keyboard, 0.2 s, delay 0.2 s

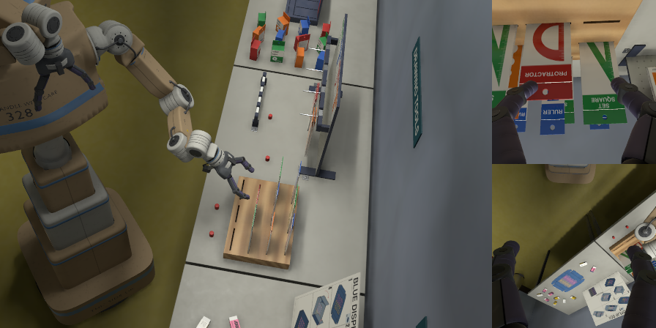R -391 1136 991, 5 100 -8, 84 0 54, 126, tips 0 -74 146, 0 74 147. L 117 1553 1015, 70 71 -10, 15 -1 99, 89, tips 0 53 146, 0 -52 147. Base. Camera 1729, 6 82 57, 100 -7 0

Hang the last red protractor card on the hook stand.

R> w1 L> a2 f3 s7
